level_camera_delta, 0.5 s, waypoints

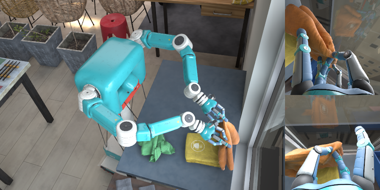R 263 1142 696, 83 48 -30, -56 63 -54, 0, tips 0 -7 121, 75 0 122, 0 5 118, -76 0 122. L 277 1138 817, 66 48 -58, 75 -40 52, 0, tips 0 7 120, 83 0 119, 0 -5 119, -75 0 122. Base. Camera 1369, -9 74 67, 99 12 0

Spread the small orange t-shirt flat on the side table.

R461508508500500500500t500526478i501500500m500469470r500500500 L460507509505497507500t500477481i502500499m500531470r500500500 B499500500
